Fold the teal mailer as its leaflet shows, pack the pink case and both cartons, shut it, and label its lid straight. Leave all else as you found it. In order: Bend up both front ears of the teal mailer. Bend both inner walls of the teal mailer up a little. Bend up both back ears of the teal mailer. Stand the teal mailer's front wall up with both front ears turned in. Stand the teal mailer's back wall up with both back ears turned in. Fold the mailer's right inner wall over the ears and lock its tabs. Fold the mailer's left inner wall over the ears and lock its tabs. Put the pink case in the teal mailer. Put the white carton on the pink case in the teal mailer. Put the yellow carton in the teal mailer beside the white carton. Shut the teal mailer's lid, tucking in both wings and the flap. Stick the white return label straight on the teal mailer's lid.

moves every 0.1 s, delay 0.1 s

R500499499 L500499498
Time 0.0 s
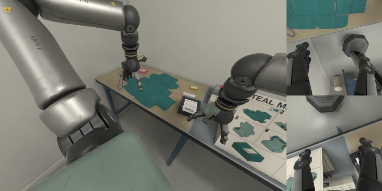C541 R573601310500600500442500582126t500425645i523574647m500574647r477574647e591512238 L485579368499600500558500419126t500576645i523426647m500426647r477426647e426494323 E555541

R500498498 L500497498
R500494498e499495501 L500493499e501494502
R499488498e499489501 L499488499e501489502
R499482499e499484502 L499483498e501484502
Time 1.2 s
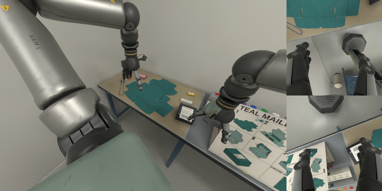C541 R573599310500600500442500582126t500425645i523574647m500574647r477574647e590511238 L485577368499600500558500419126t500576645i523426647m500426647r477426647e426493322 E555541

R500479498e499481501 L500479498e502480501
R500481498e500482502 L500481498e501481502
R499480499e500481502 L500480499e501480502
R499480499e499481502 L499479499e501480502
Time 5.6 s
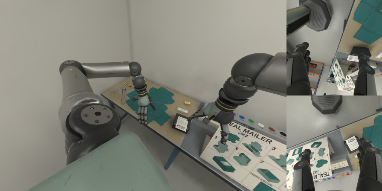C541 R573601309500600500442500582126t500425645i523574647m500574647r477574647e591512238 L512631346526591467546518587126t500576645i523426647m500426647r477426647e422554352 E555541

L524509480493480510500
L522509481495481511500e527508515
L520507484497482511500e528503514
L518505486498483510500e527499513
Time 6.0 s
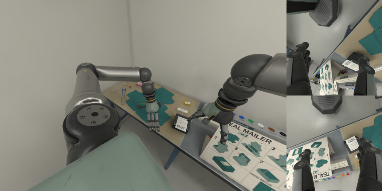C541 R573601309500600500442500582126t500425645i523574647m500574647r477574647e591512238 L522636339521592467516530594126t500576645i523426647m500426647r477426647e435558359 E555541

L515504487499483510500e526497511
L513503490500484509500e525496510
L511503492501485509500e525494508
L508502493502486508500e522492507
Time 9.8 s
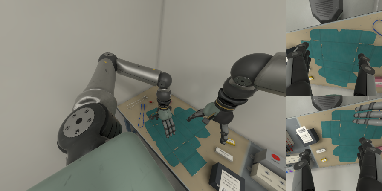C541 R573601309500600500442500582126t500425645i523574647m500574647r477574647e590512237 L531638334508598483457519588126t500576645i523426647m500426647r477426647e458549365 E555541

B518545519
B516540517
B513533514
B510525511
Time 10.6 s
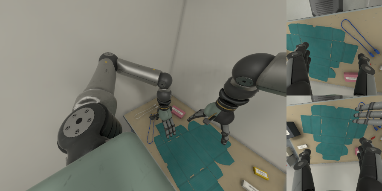C541 R573601309500600500442500582126t500425645i523574647m500574647r477574647e591512236 L532638333508598483457519588126t500576645i523426647m500426647r477426647e458548364 E555541

hold
hold
hold
E498501
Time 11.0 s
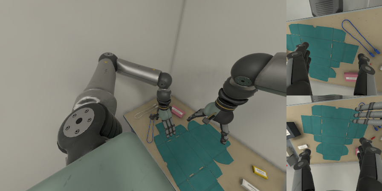C541 R573601310500600500442500582126t500425645i523574647m500574647r477574647e590512238 L532638334508598483457519588126t500576645i523426647m500426647r477426647e458549365 E555541

R500499498 E482506
E453516
E419527
E392537
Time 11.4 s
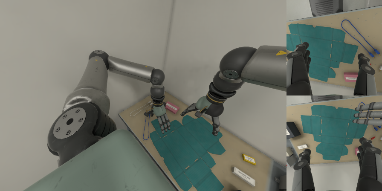C544 R559599320500600500430500571126t500425645i523574647m500574647r477574647e588511253 L514637338511598484443519580126t500576645i523426647m500426647r477426647e436548357 E545544

E379541
L500499499 E384540
E406532
E441520
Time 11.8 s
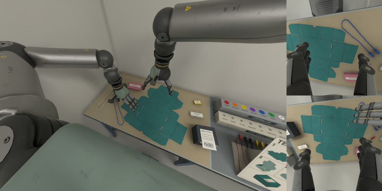C554 R509596339500600500404500529126t500425645i523574647m500574647r477574647e566507294 L461634334517598491412519543126t500576645i523426647m500426647r477426647e383544313 E517554

hold
hold
hold
hold
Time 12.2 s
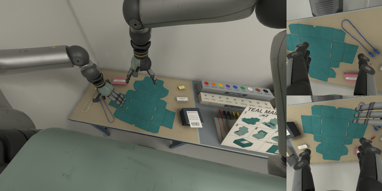C556 R498596340500600500402500519126t500425645i523574647m500574647r477574647e560507300 L451633330518598493408519534126t500576645i523426647m500426647r477426647e376544301 E511556

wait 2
R505506493t500501500i500499500m500499500r500499500 L500502499501500502500t500498500i500502500m500502500r500502500
R508513487500501501500t500505500i500495500m500495500r500495500 L499504498502500503500t500495500i500505500m500505500r500505500
R510516485500502501500t500508500i500492500m500492500r500492500 L499505498501500504500t500492500i500508500m500508500r500508500
R511516485500502501500t500510500i500490500m500490500r500490500 L499505499501501504500t500490500i500510500m500510500r500510500
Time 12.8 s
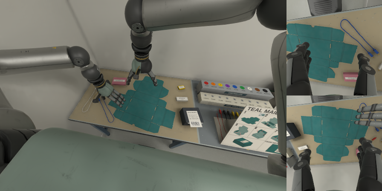C556 R500599337499600500402499520125t500428645i523570647m500570647r477570647e565509302 L450635330515599495407516534125t500572645i523430647m500430647r477430647e377544302 E511556

R510516485t500510500i500490500m500490500r500490500 L498506499502501504500t500490500i500510500m500510500r500510500
R509515485500501501500t500508500i500489500m500489500r500489500 L498506498502500504500t500491500i500511500m500511500r500511500
R509515485500502501500t500507499i500489499m500489499r500489499 L498505498502500504500t500493500i500511500m500511500r500511500
R510515485t500506499i500489499m500489499r500489499 L498505498502500504500t500494500i500511500m500511500r500511500
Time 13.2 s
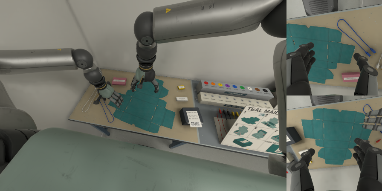C556 R504607331498600500403498522102t500438646i523558647m500558647r477558647e571513303 L449638330509600497407510535102t500562645i523442647m500442647r477442647e379544305 E511556

R511516485500502500500t500506500i500489500m500489500r500489500 L499505498501500504500t500494500i500511500m500511500r500511500
R510515486t500507499i500489500m500489500r500489500 L499505499501500503500t500493500i500511500m500511500r500511500
R510516486500501501500t500508499i500489500m500489500r500489500e512507501 L497507499500500500500t500492499i500511500m500511500r500511500
R510515485501502502500t500509500i500488500m500488500r500488500 L495509499499500498500t500491499i500512500m500512500r500512500
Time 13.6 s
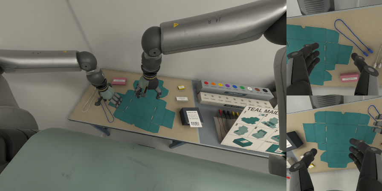C556 R508614325497600500403497525082t500445645i523545647m500545647r477545647e576517304 L448640330504600498407505536082t500555646i523455647m500455647r477455647e380545306 E511556

R509515485501502502500t500510500i500488500m500488500r500488500 L494509499499501497500t500490500i500512500m500512500r500512500
R509515485501501503500t500510500i500488500m500488500r500488500 L495508499499501496500t500490500i500512500m500512500r500512500
R510515486501501503500t500511500i500488500m500488500r500488500 L496509499499500496500t500490500i500512500m500512500r500512500
R511516486500502502500t500510500i500488500m500488500r500488500 L496509499499500496500t500490500i500512500m500512500r500512500
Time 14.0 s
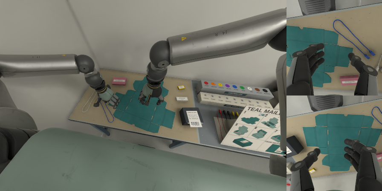C556 R512621320494600502404493527059t500455645i523531647m500531647r477531647e584522304 L445645330510599496407510536059t500545645i523468647m500468647r477468647e377548302 E511556

R511516485500502502500t500511500i500488500m500488500r500488500 L497507500499500496500t500490500i500512500m500512500r500512500
R510515485501501502500t500511500i500488500m500488500r500488500 L497505499499500496500t500489500i500512500m500512500r500512500
R510515486501501503500t500512500i500488500m500488500r500488500 L497505499499500496500t500488500i500512500m500512500r500512500
R509515486501502503500t500512500i500495500m500495500r500495500 L497505499499501496500t500488500i500506500m500506500r500506500
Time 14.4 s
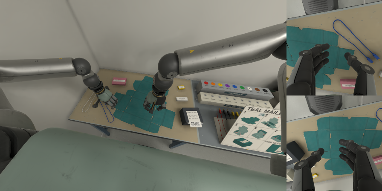C556 R516628314491600503405490529034t500466645i523518647m500518647r477518647e590527303 L443648329516599494408517536035t500534645i523482647m500482647r477482647e374550299 E511556

R510516485501502502500t500512500i500495500m500495500r500495500 L497505499498501496500t500487500i500505500m500505500r500505500
R510516486501501503500t500512500e513510497 L498506499498500496500t500487499
R510516485501501503500t500512500 L497507500499500497500t500487500
R511515486501502503500t500504499i500497499m500497499r500497499 L497507499499500497500t500496499i500503499m500503499r500503499
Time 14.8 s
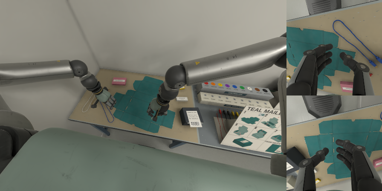C556 R520636308486599505406486531015t500479645i523512647m500512647r477512647e596532302 L442651330521597491410523536015t500521645i523488647m500488647r477488647e372551296 E511556

R510515486501502504500t500512495i500492497m500492497r500492497 L498508499499500497500t500489495i500507497m500507497r500507497
R510515485502501504500t500502500i500499500m500499500r500499500 L499508499499500497500t500498500i500500499m500500499r500500499
R511516485502501504500 L499508499t500499500i500500499m500500499r500500499
R510516486501502504500t500506498i500498499m500498499r500498499 L499508498500500498500t500494498i500502499m500502499r500502499
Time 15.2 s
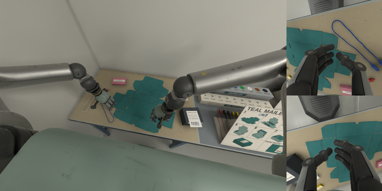C556 R524643302481598507408480533003t500487643i523508645m500508645r477508645e604539300 L441655330526596490411528536004t500513643i523491645m500491645r477491645e371553295 E511556

R510516485501502504500t500499501i500502501m500502501r500502501 L500507499t500487494i500507498m500507498r500507498
R510515485502501504500i500501500m500501500r500501500 L500506499t500486494i500507498m500507498r500507498
R510516487502501503500t500499502i500503501m500503501r500503501 L501506499500500500500t500505503i500496502m500496502r500496502
R508516489501501503500t500500501 L501507499t500506504
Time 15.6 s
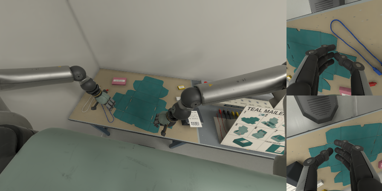C556 R528650297476597510410474535005t500487644i523509646m500509646r477509646e612547295 L441659330527596490411529536000t500506641i523496644m500493645r477496644e371554295 E511556

R505516492 L501507499
R503515495501501501500e504512497 L501506499
R502515496e502509499 L500506499500500500500e503500506
R501514497e502512499 L500507499
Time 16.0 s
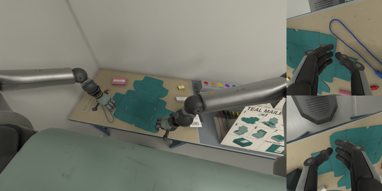C556 R529657294473596511411471536006t500487645i523511646m500511646r477511646e614553293 L441662330527596489411529536005t500512645i523490647m500489647r477490647e372555297 E511556

R501514499e501513499 L500507499
R501513499e500509500 L501506499
R501513499e500510499 L501506499
R501513499e501510499 L500506498
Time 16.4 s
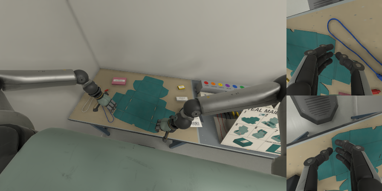C556 R530663294473596511411471536006t500487645i523511646m500511646r477511646e614558293 L441665330527596489411530536005t500512645i523489647m500489647r477489647e373556298 E511556

R500508498 L500504499
L501500500
hold
R501499499
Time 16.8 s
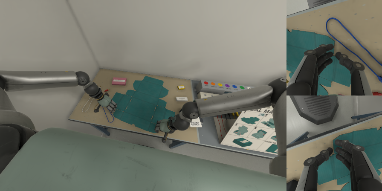C556 R530666294473596511411471536006t500487645i523511646m500511646r477511646e614560293 L441667330527596489411529536005t500512645i523489647m500489647r477489647e373556298 E511556

hold
hold
R501499498
R502499498
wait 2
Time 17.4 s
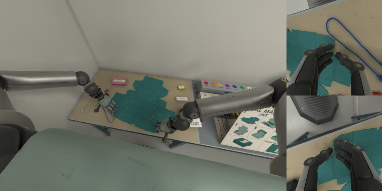C556 R530666294473596511411471536006t500487645i523511646m500511646r477511646e614560292 L441667330527596489411529536005t500512645i523489647m500489647r477489647e373556298 E511556

hold
R499504502 L502507497
R497509505 L504515496
R498512504 L503516497
R500511502 L502512499
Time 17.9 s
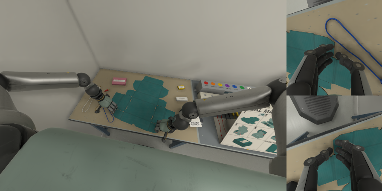C556 R529669296473596511411471536006t500487645i523511646m500511646r477511646e613563293 L442671329527596489411529536005t500512645i523489647m500489647r477489647e375558300 E511556

R501506499 L501507498
Lt500504502
R500503499t500497501 Lt500506503
Rt500496502 Lt500507504
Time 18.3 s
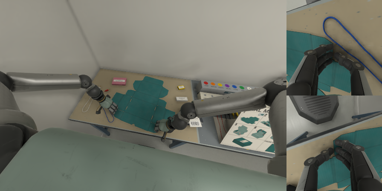C556 R529671296474596511411471536003t500490643i523511646m500511646r477511646e613563293 L441673330527596489411529536001t500508642i523489647m500489647r477489647e375559301 E511556

R499502500 L503505497t500508504
R497502501t500495503 L505504496t500509505
R494502502t500494503 L509503494t500510505i500499500
R494501503 L510503494t500510505
R494501502500500502500t500494503 L509503494499500498500t500510505
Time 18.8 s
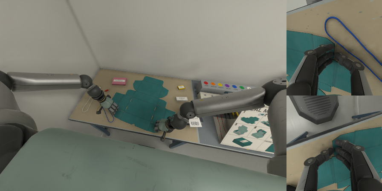C556 R528671297474596511411472536004t500489644i523511646m500511646r477511646e612564295 L443672329527596490411529536003t500510644i523489647m500489647r477489647e376559302 E511556

R495500501502500508500t500494503e519512482 L507502495496500492500
R498498500505500514500e539520461 L503501496494500486500t500509504
R501497498507500516500 L501499497494500484500
R502495498506500514500 L501496497495501486500
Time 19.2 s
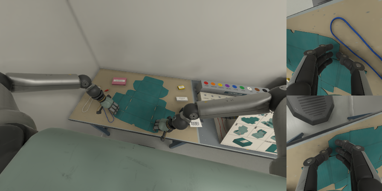C556 R527669297461591515416459534008t500485646i523511646m500511646r477511646e624569282 L445671328539591485416542534007t500514646i523489647m500489647r477489647e373559298 E511556

R500491499504500510500t500499501 L501493497496501490500t500504502
R498486500503500507500t500501500 L501488497497500493500t500502500
R492482503t500504498 L500483498t500497498
R485480506 L501479498t500494497
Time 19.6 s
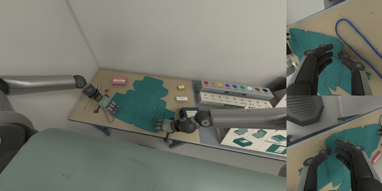C556 R526664297450584520422446531010t500483647i523511646m500511646r477511646e629568275 L445666327550584480422554531012t500519648i523489647m500489647r477489647e371558294 E511556

R479480508 L504479498
R478482509 L506482497t500496498e499491500
R486489505 L505489498e501493502
Rt500501500 Le501499502
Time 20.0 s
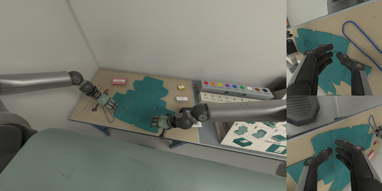C556 R517657301450584520422446531006t500486645i523511646m500511646r477511646e623566283 L447659327551584480422554531007t500514645i523489647m500489647r477489647e370556293 E511556

Lt500499500
hold
R500499499
hold
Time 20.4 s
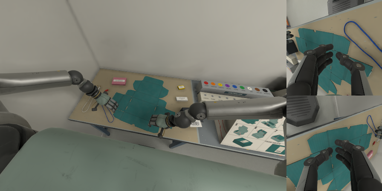C556 R517656301450584520422446531006t500487645i523511646m500511646r477511646e623566283 L447658327551584480422555531006t500513645i523489647m500489647r477489647e370556293 E511556

R508503496499500497500 L498503500501500503500
R523508490496500490500e497489506 L493508502504500510500
R530513488494500486500e491486512 L491513503506500514500
R527517489494500485500e484489518 L491517503506500515500
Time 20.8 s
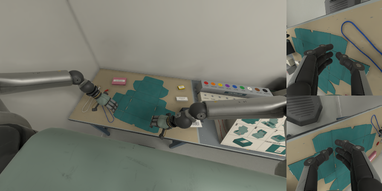C556 R523659298458589517417455533006t500487645i523511646m500511646r477511646e622562285 L445661328542589483418546533006t500513645i523489647m500489647r477489647e371556295 E511556

R517519492495500487500e481499519 L494518501505500513500
R507518496497500492500e482506514 L499517500503500508500
R501516498499500496500 L501516499502500504500
R500513499 L501513499
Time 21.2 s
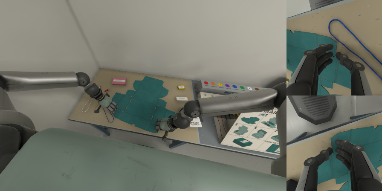C556 R529667296472596511411470536006t500487645i523511646m500511646r477511646e615564291 L442669328528595488412530536006t500513645i523489647m500489647r477489647e374557299 E511556

R498509499 L503508497
R496504500 L506504496
R494502502 L508504495
R492502503 L509503495t500503502
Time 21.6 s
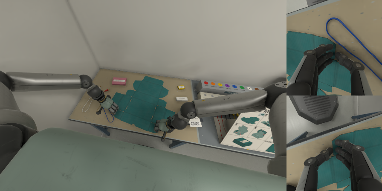C556 R528670296473596511411471536004t500489644i523511646m500511646r477511646e613566293 L444672329527596489411529536003t500510644i523489647m500489647r477489647e375558301 E511556

R493502503t500498501 L507503496t500504502
L505503497t500505502
Lt500504502
Rt500499501 Lt500504503
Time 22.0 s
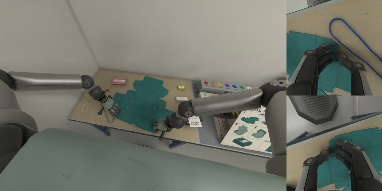C556 R527670297474596511411472536006t500487645i523511646m500511646r477511646e612566294 L445672328527596490411528536005t500512644i523489647m500489647r477489647e376559302 E511556

hold
R498502501501500505500 L503503497498500495500t500504503
R498500500504500512500 L503502497495500488500
R498498500506500516500t500500501 L503499498494501484500
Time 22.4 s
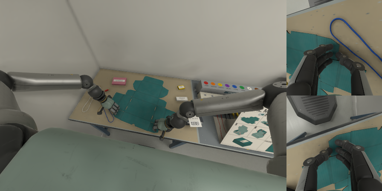C556 R527670297467594513413465535008t500485645i523511646m500511646r477511646e618567289 L445671328533593487413536535006t500513645i523489647m500489647r477489647e375559300 E511556

R499496500506500516500 L503497498494501484500
R499496500505501512500t500503500 L502497498495500489500
Re509503487 L502499498498500494500
Rt500506499 Lt500498500
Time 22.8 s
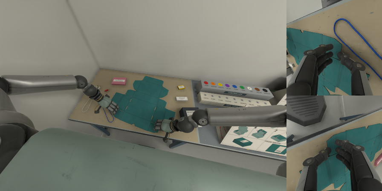C556 R526668297453587518420450533010t500483647i523511646m500511646r477511646e627570277 L445670328547586481420550532010t500517647i523489647m500489647r477489647e372559297 E511556

Rt500507498 Lt500496499
Rt500508498
R497496500501500502500t500509497 L503497498499500498500t500495499
R497490501502500504500t500510497 L504492497498500496500t500494498
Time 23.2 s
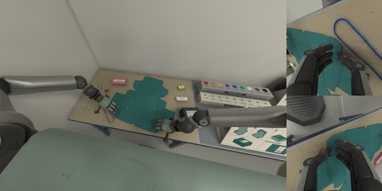C556 R527668297453586519420450533010t500483647i523511646m500511646r477511646e627569277 L445670328548586481420551532011t500518647i523489647m500489647r477489647e372559296 E511556

R493484503502500504500 L504486497t500492497
R486480506502500503500t500511496 L504480497499501497500t500490497
R478478508 L506478496t500489496
R471479512t500513495e481492526 L509480494t500487495
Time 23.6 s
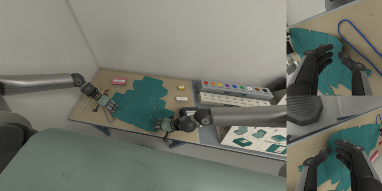C556 R523661299451585520421448532011t500482647i523511646m500511646r477511646e627567279 L445662328549585481421553532013t500520647i523489647m500489647r477489647e370557294 E511556

R473485511e481494524 L510487494t500485495
R481494508t500515494 L509496495t500486495
Rt500510497 Lt500490497
Rt500501501
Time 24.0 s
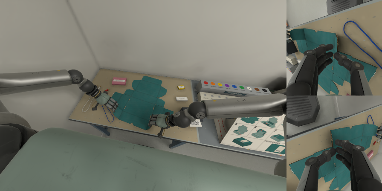C556 R517656301450585520421447532000t500500639i523511646m500512647r477511646e622564285 L447658327550584480422554532000t500504641i523489647m500489647r477489647e370556293 E511556

Rt500495504 Lt500501501
Rt500491506 Lt500504503
Rt500488507 Lt500506504
Rt500485507 Lt500508504
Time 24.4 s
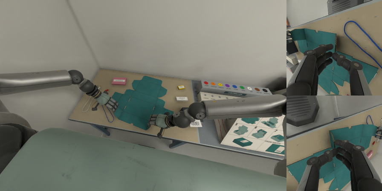C556 R516656301450584520422446531000t500500639i523511646m500513647r477511646e622564285 L447658327551584480422554532000t500503641i523489647m500488647r477489647e370556293 E511556

Rt500483508 Lt500510505
Rt500481508 Lt500512505
Rt500479509 L503502497t500513505
Rt500478509 Lt500513505
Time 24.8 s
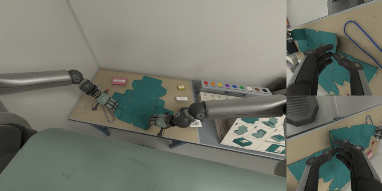C556 R516655301450584520422446531000t500497640i523511646m500512647r477511646e623564285 L447658328550584480422554532001t500508643i523489647m500489647r477489647e370556293 E511556

Rt500477509 Lt500512505
Rt500476509 Lt500510505
Rt500476508 Lt500508504
Rt500476508
